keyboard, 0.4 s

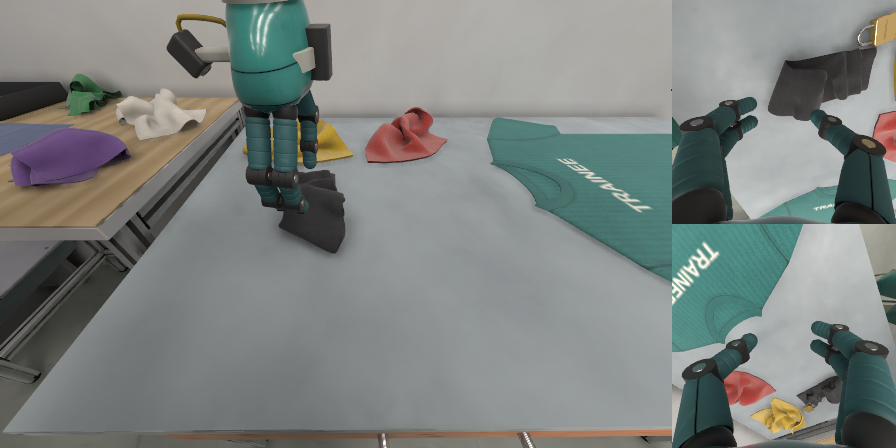R 345 44 237, -1 100 0, -53 -1 -85, 60, tips 0 -39 146, 12 38 147, -12 38 147. L -41 137 226, 4 99 13, 20 -13 97, 59, tips 0 38 146, 12 -38 147, -12 -38 147. Base. Head -3 43. Camera 404, 0 68 73, 100 0 0

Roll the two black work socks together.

L> d1 f30 w3 i9 e6 l3 x22 thumb 0 -9 -2 index 0 6 -1 middle 0 7 -1
